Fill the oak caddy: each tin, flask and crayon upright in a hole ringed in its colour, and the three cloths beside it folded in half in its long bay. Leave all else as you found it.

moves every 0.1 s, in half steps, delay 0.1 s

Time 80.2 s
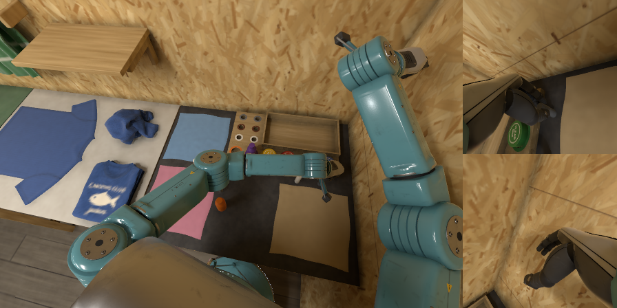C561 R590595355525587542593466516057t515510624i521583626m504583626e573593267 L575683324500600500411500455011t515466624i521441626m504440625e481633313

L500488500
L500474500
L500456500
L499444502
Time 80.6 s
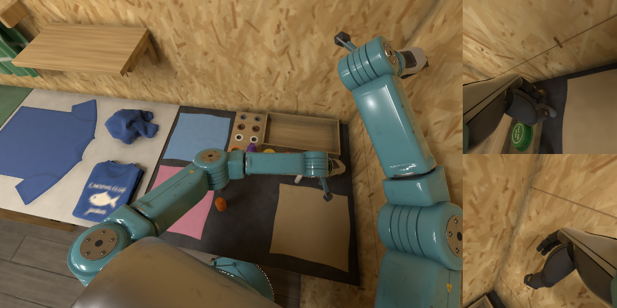C561 R590595355525587542593466516057t515510624i521583626m504583626e573593267 L575678324500600500411500455011t515466624i521441625m504440625e481631314

L494430506501498498500
L488424516
L472446537500494500500e475472529
L455476559500488500500e461484532
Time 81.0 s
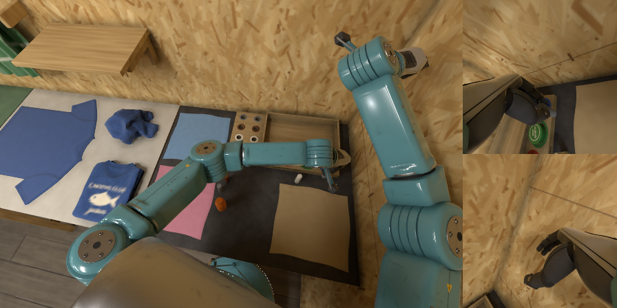C561 R590595355525587542593466516057t515510624i521583626m504583626e573593267 L572664328501600501412501452011t515466624i521441625m504440625e478625319

L444496571500486500500
L442500573501486498500
L442502573503486499500
L444500574503486499500
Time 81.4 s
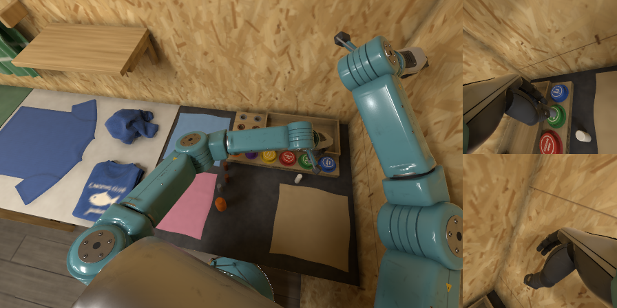C561 R590595355525587542593466516057t515510624i521583626m504583626e573593267 L562664341501600501417502445011t515466624i521441625m504440625e470626323

L444502574502486501500
L444502574500486500500
L444502574501486498500
L444502574503486499500e456494513
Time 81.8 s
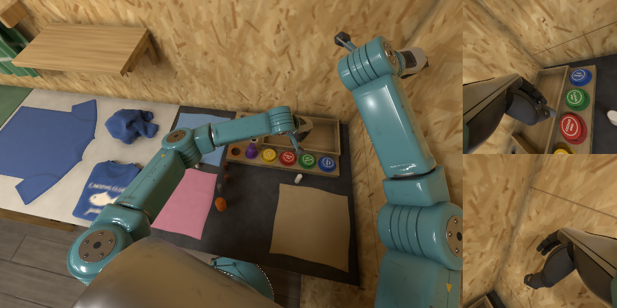C561 R590595355525587542593466516057t515510624i521583626m504583626e573593267 L550664357501600502423503436011t515466624i521441625m504440625e460626327

L444502574503488499500e459492512
L444502574503488499500e463494510
L444502571501486498500e467496508
L442500573501486498500e471494505
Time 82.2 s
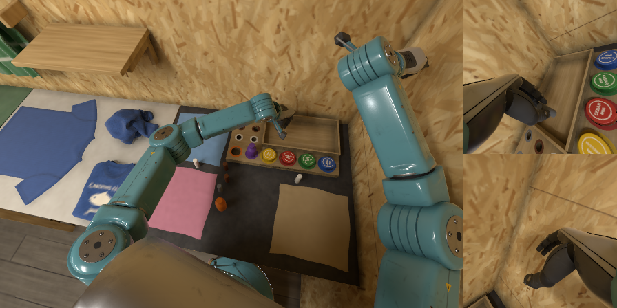C561 R590595355525587542593466516057t515510624i521583626m504583626e573593267 L536665374502600504430504428011t515466624i521441625m504440625e450625330

L444502574503486499500
L445504572503486499500
L448506567501486498500m500503498
L454510561501488498500
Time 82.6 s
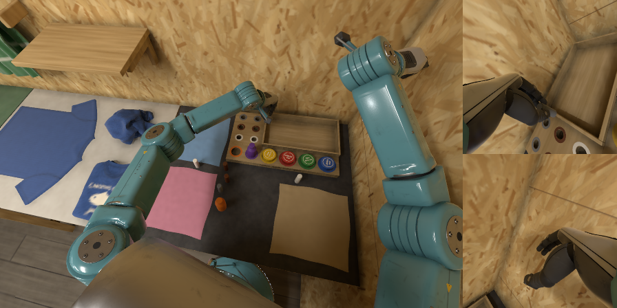C561 R590595355525587542593466516057t515510624i521583626m504583626e573593267 L526665388502600505437506422011t515466624i521441625m504440625e446624330

L466522550503492499500
L481534538
L492538524502498501500t501492498i499506498
L499534516t501493498i499505498
